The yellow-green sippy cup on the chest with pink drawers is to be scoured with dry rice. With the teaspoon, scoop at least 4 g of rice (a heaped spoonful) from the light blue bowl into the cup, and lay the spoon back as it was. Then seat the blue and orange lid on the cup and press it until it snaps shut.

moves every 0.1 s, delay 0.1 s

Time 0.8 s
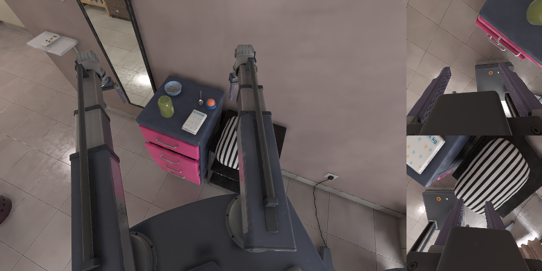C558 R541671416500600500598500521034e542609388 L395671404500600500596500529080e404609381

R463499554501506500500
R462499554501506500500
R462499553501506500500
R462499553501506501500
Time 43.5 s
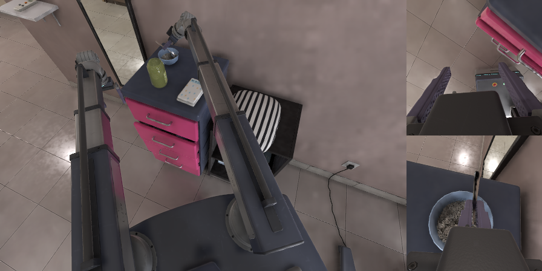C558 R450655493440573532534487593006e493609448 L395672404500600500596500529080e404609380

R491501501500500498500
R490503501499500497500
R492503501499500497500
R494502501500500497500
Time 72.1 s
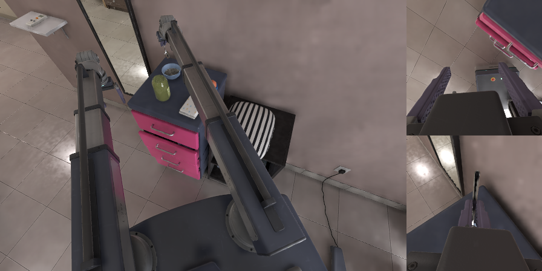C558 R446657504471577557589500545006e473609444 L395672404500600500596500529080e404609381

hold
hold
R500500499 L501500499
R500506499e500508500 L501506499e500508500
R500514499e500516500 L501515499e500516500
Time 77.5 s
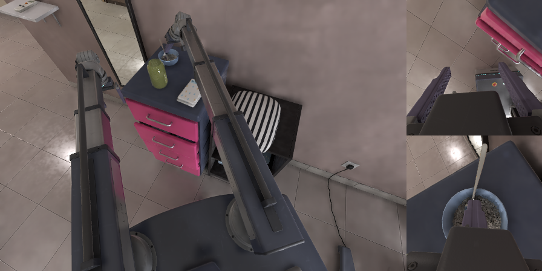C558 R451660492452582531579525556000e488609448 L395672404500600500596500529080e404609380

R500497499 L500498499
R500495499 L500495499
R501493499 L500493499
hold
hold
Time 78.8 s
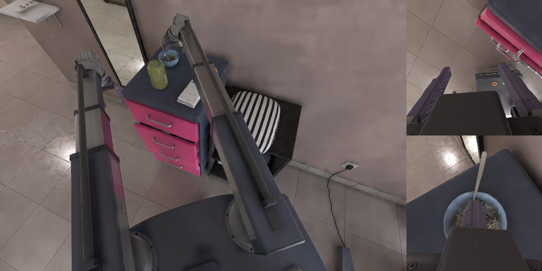C558 R450659493455580540581519555000e486609444 L395672404500600500596500529080e404609381

R492497512507509494500
R492498512505509493500
R493500512503508493500
R495502509501507494500
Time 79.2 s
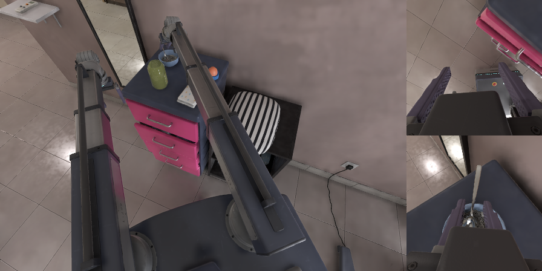C558 R448658498467579552589507546030e477609441 L395672404500600500596500529080e404609380

R497503507499506494500
R498504503497503496500
R498505501496501497500
R500504501496500498500
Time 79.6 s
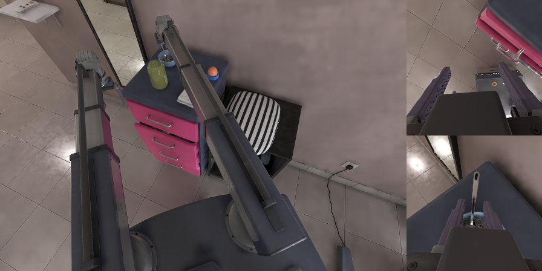C558 R446660501477582553592500539030e469609444 L395672404500600500596500529080e404609380

R499502500497500499500
R500500500
R501499499
hold
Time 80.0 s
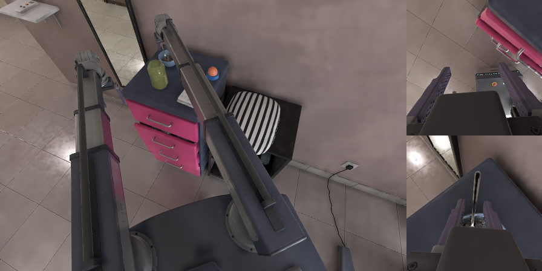C558 R445662501479584550592500539030e468609447 L395672404500600500596500529080e404609380

hold
hold
hold
hold
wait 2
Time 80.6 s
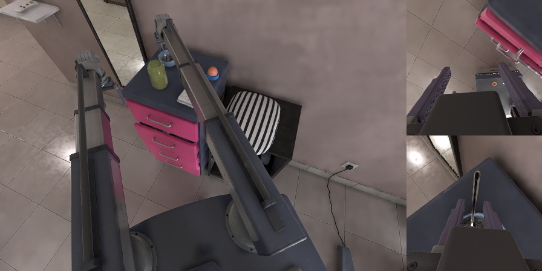C558 R446662501479584550592500539030e468609447 L395672404500600500596500529080e404609380

R500499500499501499470
R500500500499502499500
hold
hold
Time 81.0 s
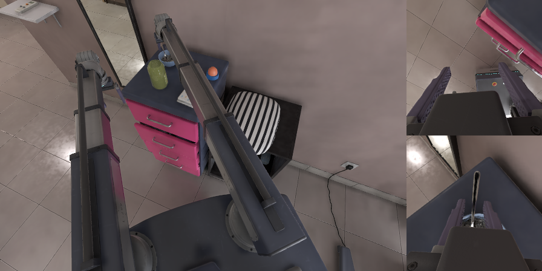C558 R445662502480585549593500538030e467609447 L395672404500600500596500529080e404609380

hold
hold
hold
hold
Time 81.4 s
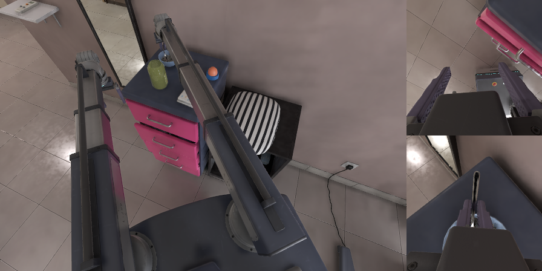C558 R445662502481585549593500537007e467609447 L395672404500600500596500529080e404609380

hold
hold
hold
hold
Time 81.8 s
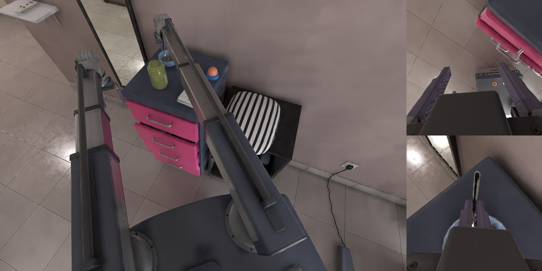C558 R445662502481585549593500537006e467609447 L395672404500600500596500529080e404609380

R501496499502500501500
R501492499505500502500
R501489500507498503500
R501487502508497504500
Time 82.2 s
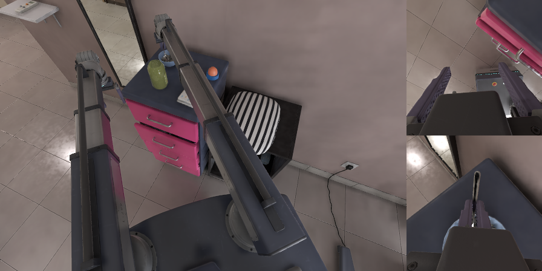C558 R446661502479583552593500537006e468609446 L395672404500600500596500529080e404609380

R501487504508495504500
R500488506507495503500
R500491506505496502500
R500494504503497501500
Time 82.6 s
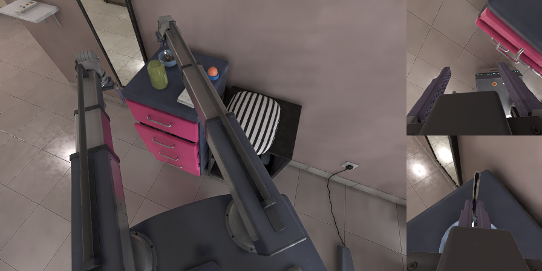C558 R446657504473576558591500543006e472609443 L395672404500600500596500529080e404609380

hold
R500498500
hold
R500498499
hold
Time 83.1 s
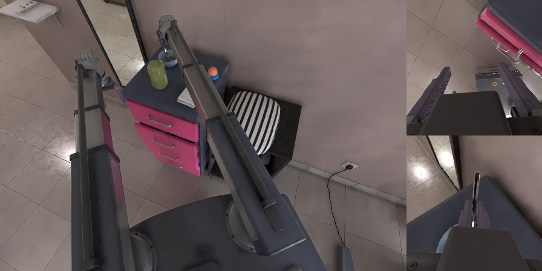C558 R446656505470575560589500545006e473609444 L395672404500600500596500529080e404609380

L501499499
R500502499e501503500 L501502499e500503500
R500506499e501507501 L501506499e500507500
R501507499e501509500 L500507499e500509500
R501503499
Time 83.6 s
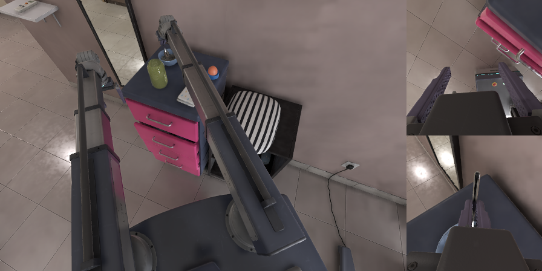C558 R445656505470575560589500545006e473608444 L396672404500600500596500529080e404608380

L500500499
hold
hold
hold
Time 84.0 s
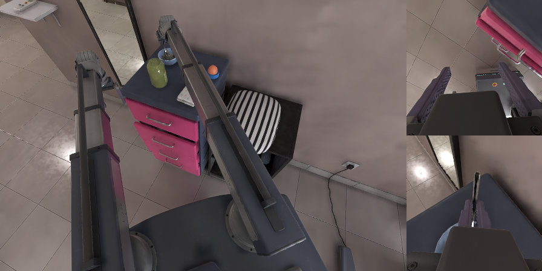C558 R446656505470575560589500545006e473609444 L395672404500600500596500529080e404609380

hold
R501502497498500500500
R503505494496500499500
R504505492496500498500
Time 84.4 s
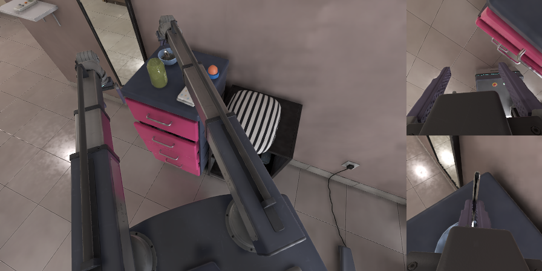C558 R446656504471576558589500545006e473609444 L395672404500600500596500529080e404609380

R506503490497500498500
R506500488498499500500
R507499486498498501500
R506499486497496504500
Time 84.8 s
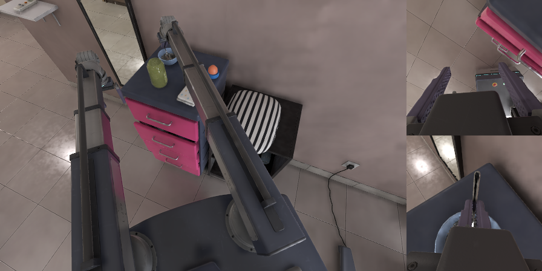C558 R448658500471578555589501546006e474609443 L395672404500600500596500529080e404609380

R506499487495494507500
R505500489493492508500
R504500490491492507500
R503501492490492507500
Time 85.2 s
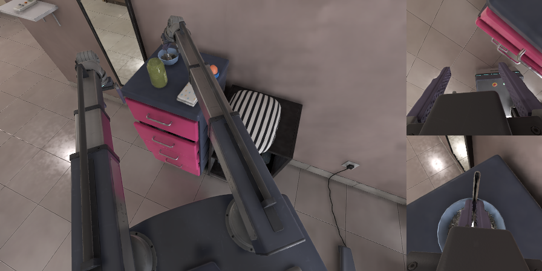C558 R450658496460579546584512553006e481609442 L395672404500600500596500529080e404609380

R502500492490492507500
R502498493492493506500
R502497494494495505500
R502495495497497504500
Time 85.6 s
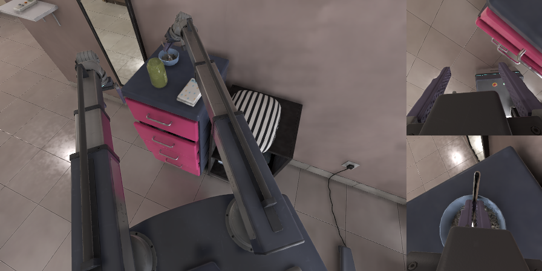C558 R451659493448580532577526558006e489609448 L395672404500600500596500529080e404609380

R502495497501499502500
R501494498503500502500
R500493500504501502500
R499495503
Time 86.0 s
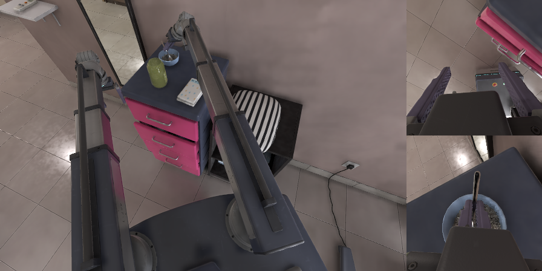C558 R451657492445577531575529560006e491609448 L395672404500600500596500529080e404609380

R498497504
R498498503
R499498501
hold
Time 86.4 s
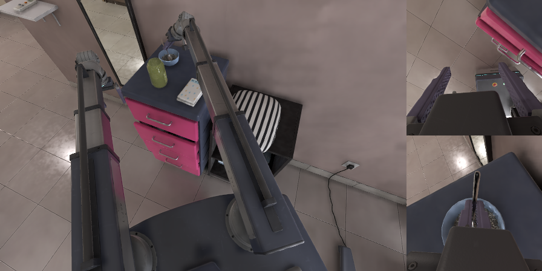C558 R450657494445576533575528560006e491609448 L395672404500600500596500529080e404609380

hold
hold
hold
hold
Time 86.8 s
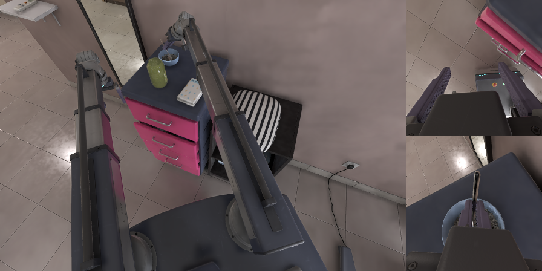C558 R450657494445576533575528560006e491609449 L395672404500600500596500529080e404609380

R500496499 L500497499
R500492499e500493500 L500492499e500493500
R501485499e500487500 L500485499e500487500
R501478499e501481500 L501478499e500481500
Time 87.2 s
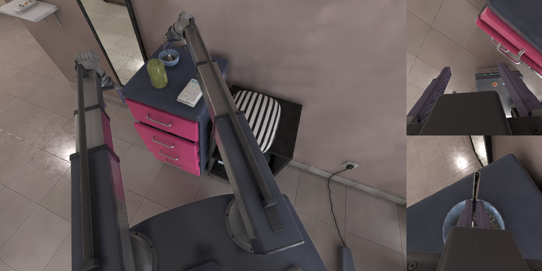C558 R450657494445576533575528560006e491609448 L395672404500600500596500529080e404609380

R501472499e502477499 L501472499e500477500
R500467499e503476498 L501468499e500476500
R500468499e503476498 L500468499e500476500
R500470499e502477499 L500468499e500477500
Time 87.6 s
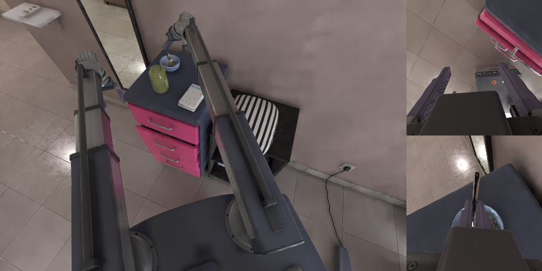C558 R450656494443575534574529560006e491610448 L396672404500600500596500529080e404610380

R500471499e501476500 L500469499e500476500
R501471499e501477500 L500469499e500477500
R501471499e501477500 L500468499e500477500
R500472499e500477500 L500469499e500477500
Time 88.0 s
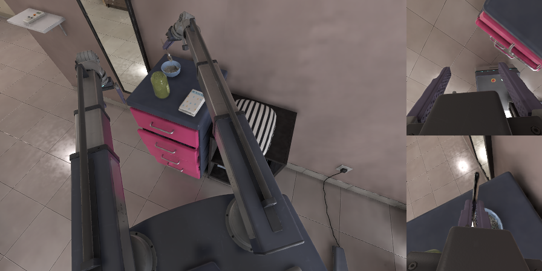C558 R450656494443575534574529560006e492610448 L395672404500600500596500529080e404610380

R500471499e500477500 L501468499e500477500
R500471498e500477500 L501469499e500477500
R501473499e500476500 L501470499e500476500
R500478499e497477502 L500475499e500477500
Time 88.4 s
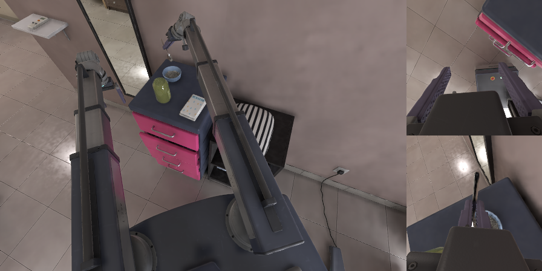C558 R450656494443575534574529560006e492609448 L396672404500600500596500529080e404609380

R500485499e497485502 L500483499e500485500
hold
hold
hold
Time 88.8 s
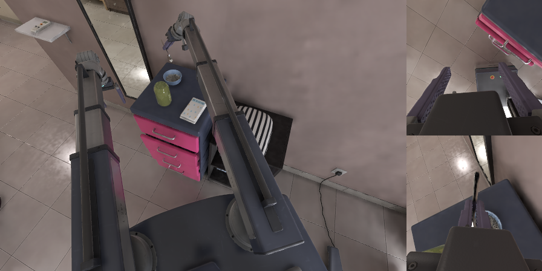C558 R450657494445576533575528560006e491609449 L395672404500600500596500529080e404609380

hold
hold
R500503500497500498500
R499508500493500496500
R497511497491500494500
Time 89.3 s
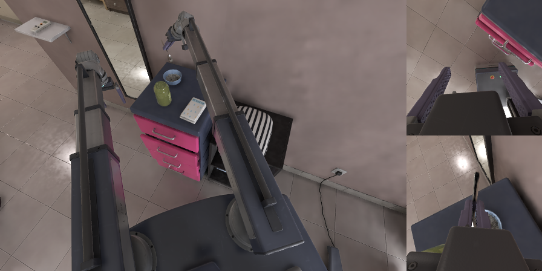C558 R450657494445577532575529559006e491609449 L395671404500600500596500529080e404609380

R495512491491501492500
R493512481492502490500
R490512471494503489500
R489509461499504489500
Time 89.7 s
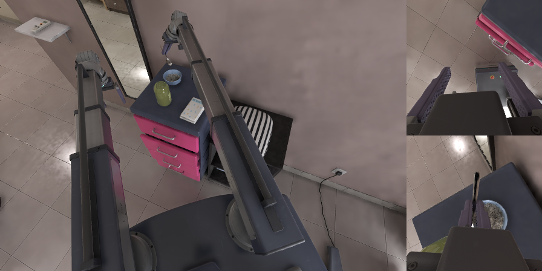C558 R448663489456587522580527554006e484609452 L395672404500600500596500529080e404609380

R487506453503505489500
R487503450505505489500
R487502451505505490500
R489501456505504491500
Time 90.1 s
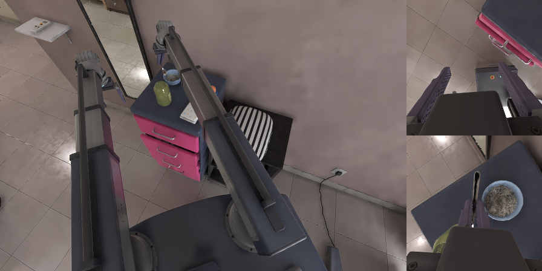C558 R442666471471592528586512549006e471609434 L395671404500600500596500529080e404609380

R491500463504504492500
R493499474503503494500
R495498483502502497500
R499495491505501501500
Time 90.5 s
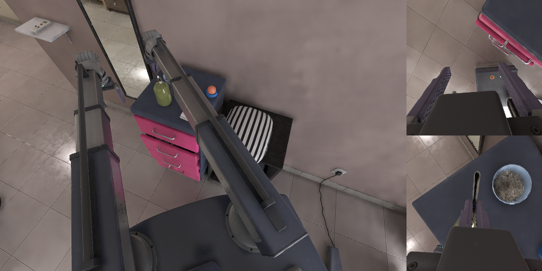C558 R439667459481592533589501546006e462609415 L396671404500600500596500529080e404609381

R501489495509500504500
R502484496513500507500
R502479496515500508500
R502479496515500508500
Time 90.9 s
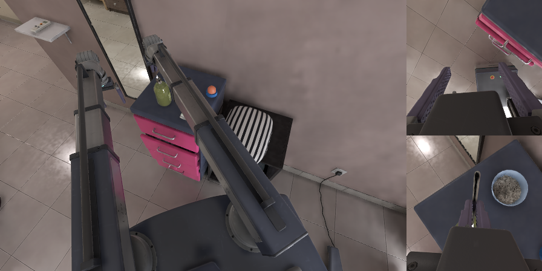C558 R439663456477586546589500545006e464609407 L395672404500600500596500529080e404609380

R502481496513500506500
R501487497508500504500
hold
hold
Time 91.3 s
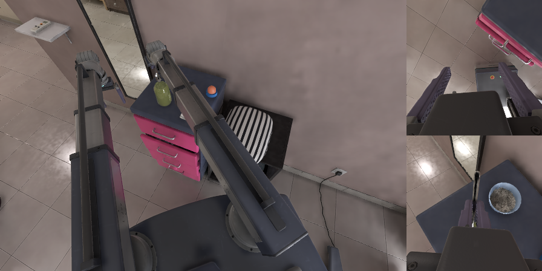C558 R439656455471576558589500545006e469609397 L395671404500600500596500529080e404609381

hold
hold
hold
R501499500
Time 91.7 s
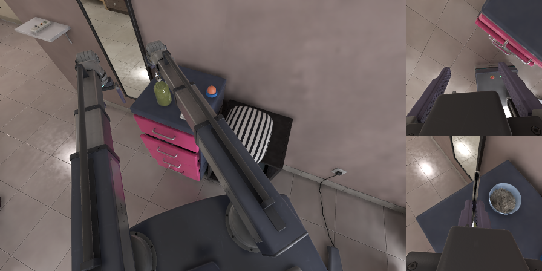C558 R439657455471576558589500545006e469609396 L396671404500600500596500529080e404609380

hold
hold
hold
R501501499 L500501500
R501508499e500509500 L500508500e500509500
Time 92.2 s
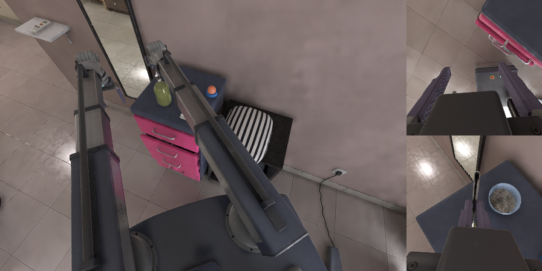C558 R439657455471576558589500545006e469609397 L395672404500600500596500529080e404609380

R500517499e500517500 L501517499e500517500
R500523499e499523501 L501523499e500523500
R500524499e499524501 L501524499e500524500
R501520499e500521500 L500520500e500521500
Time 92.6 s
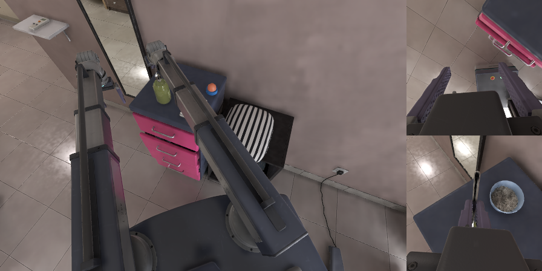C558 R439657455471576558589500545006e469609397 L396671404500600500596500529080e404609380

R501511499e500513501 L500511499e500513500
hold
L501498499
hold
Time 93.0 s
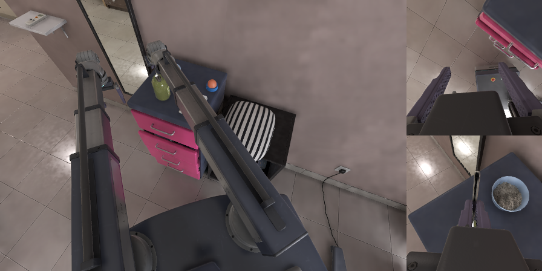C558 R439657455471576558589500545006e469609396 L395672404500600500596500529080e404609380

R500499500
hold
R500498499
R501493498504500502500
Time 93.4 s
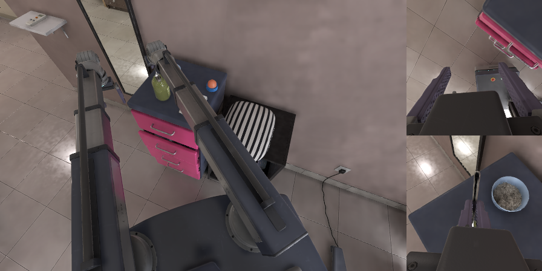C558 R439657455471576558589500545006e469609397 L396671404500600500596500529080e404609381

R501486498507500504500
R501480498511500505500
R501476498513500506500
R501473497514500507500
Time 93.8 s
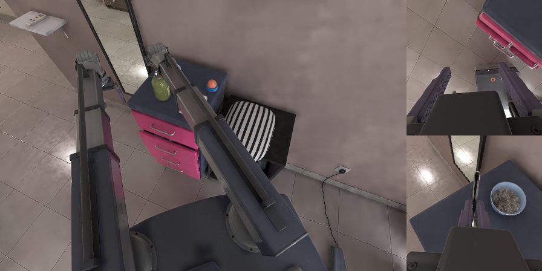C558 R439652455468570564589500545006e471609392 L396671404500600500596500529080e404609381

R502471496514500508500
R503469495515500508500
R504468493515500508500
R505466491515500508500
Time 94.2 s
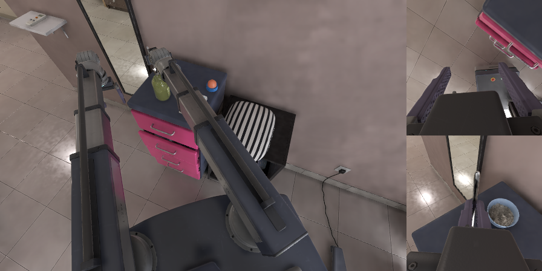C558 R440642454462552576589500545006e475609384 L396671404500600500596500529080e404609381

R505465490515500508500
R505467491514500507500
R504472492512500506500
R502483495
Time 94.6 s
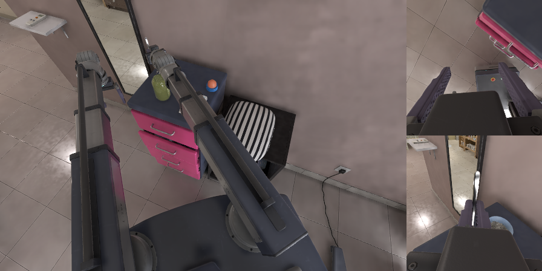C558 R441629450457532585589500545006e480609375 L396671404500600500596500529080e404609381

R501493498
hold
hold
hold
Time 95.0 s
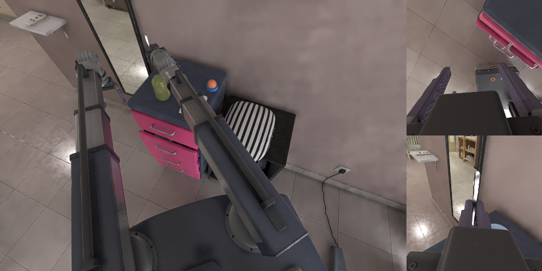C558 R442625449457525586589500545006e481609373 L396671404500600500596500529080e404609381

hold
hold
R500499500
R499500502500499499500
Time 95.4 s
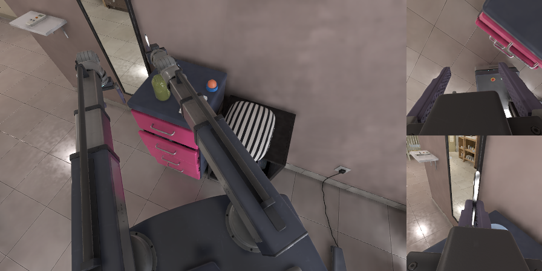C558 R442625449457525586589500545006e481609373 L396671404500600500596500529080e404609381

R497502505499497499500
R495506510497496499500
R493509514496494498500
R492511516495493497500
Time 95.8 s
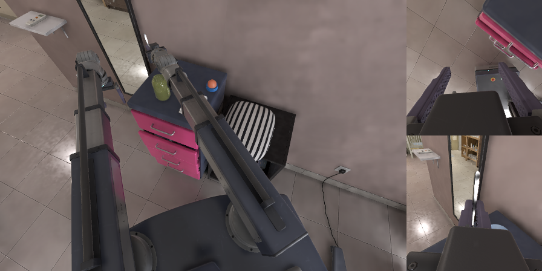C558 R441626451454528585588500548006e481609376 L396671404500600500596500529080e404609381

R492511517495493497500
R492511517495493497500
R493512516495492496500
R494512516495492496500
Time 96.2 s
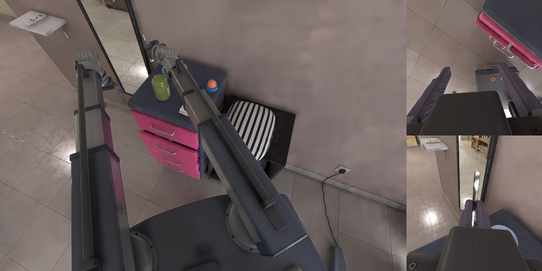C558 R437631459448535578583500556006e481609387 L396671404500600500596500529080e404609381

R495511515495493496500
R495511515495493496500
R495511515495493496500
R496511515495493496500
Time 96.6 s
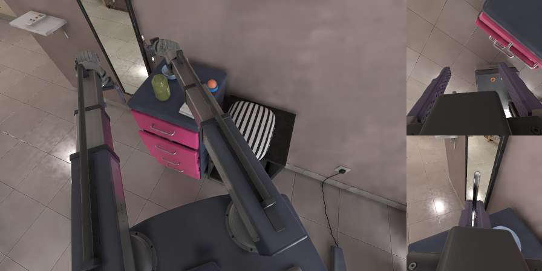C558 R435636465442543569577500564006e481609399 L396671404500600500596500529080e404609381

R497511514495492496500
R497510514496492495500
R498510514496493495500
R499510514496493495500
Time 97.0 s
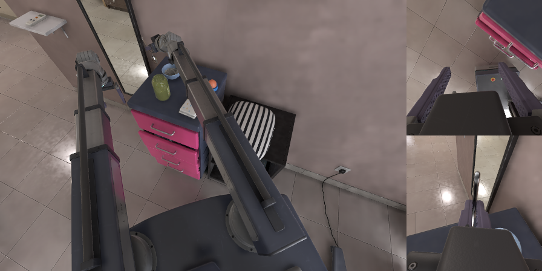C558 R433641471438551559569500572006e481609411 L396672404500600500596500529080e404609381

R500510514496493495500
R500510514496492495500
R500510513496493495500
R502509513496493495500
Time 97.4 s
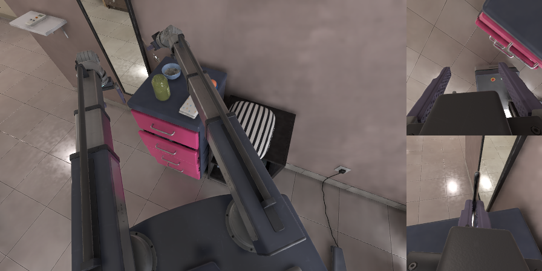C558 R433646477436559550561500579006e481609423 L396672404500600500596500529080e404609381

R503509514497493495500
R503508514497492495500
R503509514497493495500
R504509514497493495500
